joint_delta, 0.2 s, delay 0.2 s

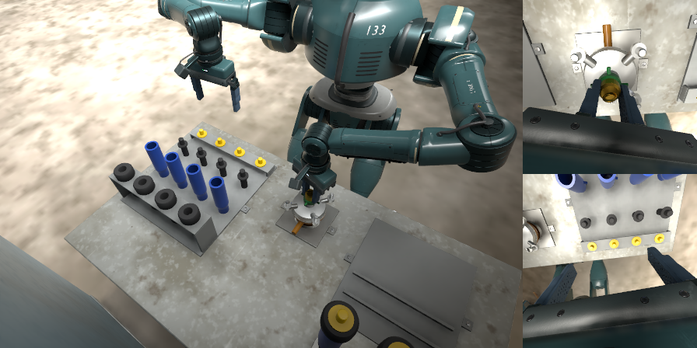R joints 112 70 -94 127 -74 99 -121, 337 -272 1027, -1 -1 -100, 0 -100 1, 110. L joints 89 22 -105 106 -95 76 -118, 389 38 846, 1 0 -100, -39 -92 0, 28. Torso joints 364. Base. Camera 868 186 1537, -54 -34 -77, -48 88 -5

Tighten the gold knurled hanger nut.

L500499500498501500489512 B500500500
